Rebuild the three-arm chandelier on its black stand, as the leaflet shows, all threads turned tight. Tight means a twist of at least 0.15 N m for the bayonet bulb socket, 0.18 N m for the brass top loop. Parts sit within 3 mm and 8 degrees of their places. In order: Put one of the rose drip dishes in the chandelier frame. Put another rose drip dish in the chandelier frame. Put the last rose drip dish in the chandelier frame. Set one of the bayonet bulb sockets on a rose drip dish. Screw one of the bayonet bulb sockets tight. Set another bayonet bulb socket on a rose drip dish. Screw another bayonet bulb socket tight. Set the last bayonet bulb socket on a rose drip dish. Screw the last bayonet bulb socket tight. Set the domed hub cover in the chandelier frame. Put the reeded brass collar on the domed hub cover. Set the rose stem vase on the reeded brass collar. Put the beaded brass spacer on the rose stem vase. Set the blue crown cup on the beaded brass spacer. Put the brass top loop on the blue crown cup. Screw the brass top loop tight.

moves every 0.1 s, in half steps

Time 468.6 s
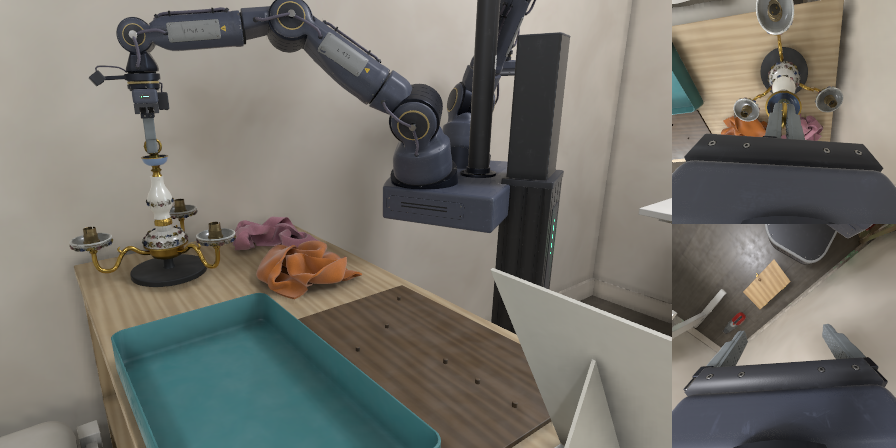C517 R632523661500600500400500502110e619443588 L400536510500600500466500594006e476471526

L506500502500524500500e510490438
L506502502500524500500e508496434
L506500502500524500500e505506431
L506500502500524500500e502514432
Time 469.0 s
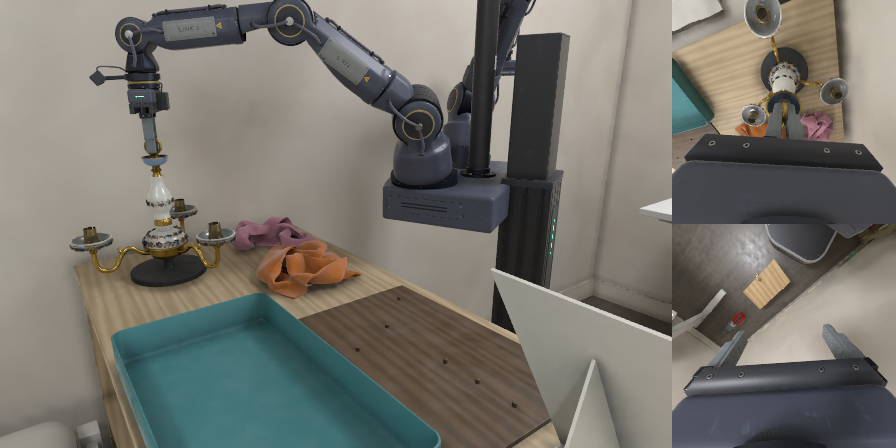C517 R632523661500600500400500502110e619443588 L400536510500600499484501599006e478471513

L504498501502518501500e501512452
hold
hold
L504498501500498500540
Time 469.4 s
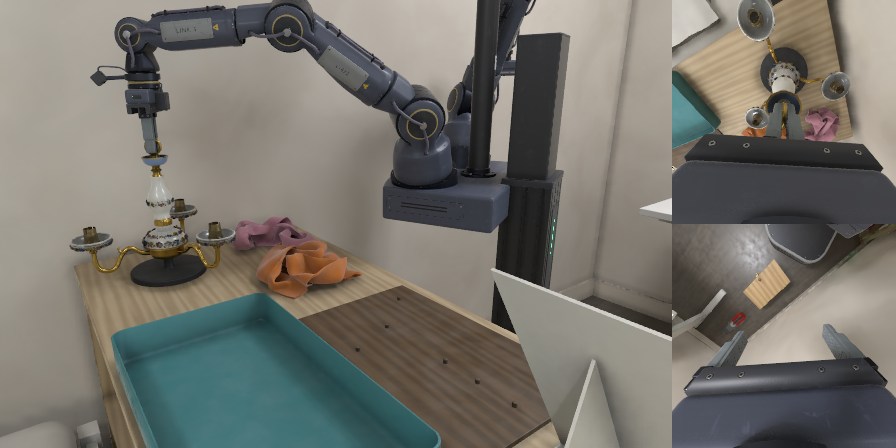C517 R632523661500600500400500502110e619442588 L400536510500600500492500600006e478473507

L504498501500498500540
L504498501500498500540
L504496501500498500539
L503496500500500500500
